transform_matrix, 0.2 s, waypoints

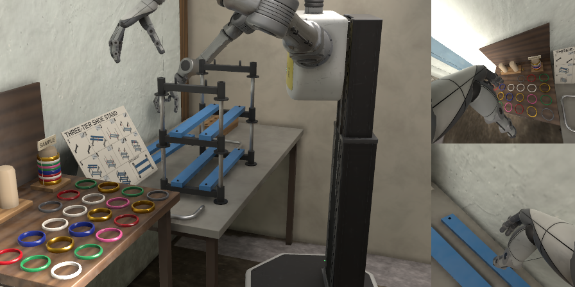R 653 -568 164, -1 1 -100, 100 -10 -1, 61, tips 12 12 134, 26 90 136, 7 90 135, -11 43 71. L 572 433 582, -14 -4 -99, -94 -31 14, 104, tips 9 10 133, 25 -112 135, 6 -113 135, -11 -113 131. Base. Camera 266 1934 809, 6 -95 -31, -100 -6 0
right matrix: 0.097 0.995 -0.008 0.653 0.995 -0.097 0.008 -0.568 0.007 -0.008 -1.000 0.164; gripper: 0.061; thumb: 0.012 0.012 0.134; index: 0.026 0.090 0.136; middle: 0.007 0.090 0.135; ring: -0.011 0.043 0.071
left matrix: 0.309 -0.941 -0.137 0.572 -0.951 -0.306 -0.044 0.433 0.000 0.144 -0.990 0.582; gripper: 0.104; thumb: 0.009 0.010 0.133; index: 0.025 -0.112 0.135; middle: 0.006 -0.113 0.135; ring: -0.011 -0.113 0.131
base: 0.000 0.000 0.000

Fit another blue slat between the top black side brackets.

right matrix: 0.209 0.978 0.001 0.660 0.978 -0.209 0.001 -0.584 0.001 0.001 -1.000 0.117; thumb: 0.012 0.013 0.134; middle: 0.007 0.090 0.136
left matrix: 0.309 -0.941 -0.138 0.572 -0.951 -0.306 -0.045 0.433 0.000 0.145 -0.989 0.582
